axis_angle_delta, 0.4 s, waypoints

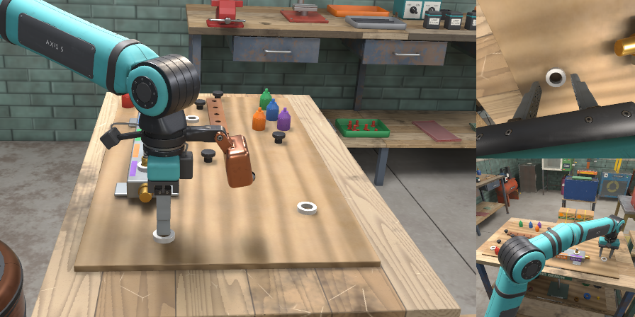R 721 -462 50, 0 0 -100, -7 100 0, 49. Camera 789 -1309 525, 5 92 -40, 100 -4 5

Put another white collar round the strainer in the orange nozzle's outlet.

position: 0.0 0.1 -2.4; rotation: -0.77 -0.64 0.01 0.1
